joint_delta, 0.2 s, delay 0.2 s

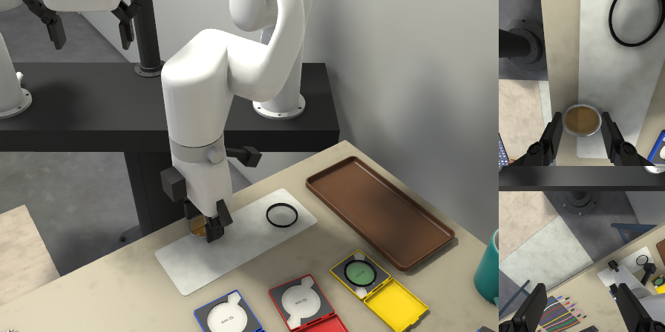R joints 42 2 6 94 0 83 -132, 390 33 287, 0 0 -100, 0 100 0, 89. L joints -34 19 53 126 -22 44 161, 508 186 32, 0 0 -100, 80 60 0, 53. Camera 1047 259 626, -74 0 -67, 0 100 0

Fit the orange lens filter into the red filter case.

R500500500500500500500500 L472521477414507563476497
